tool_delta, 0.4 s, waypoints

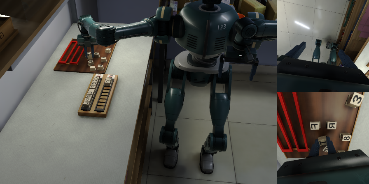R -288 922 1516, -1 100 0, 100 1 7, 24. L 378 721 1015, 0 100 0, -98 0 19, 110. Base. Camera 1790, -1 62 79, 100 1 0

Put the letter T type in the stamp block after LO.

R471509447500500502488 L500500500 B500500500
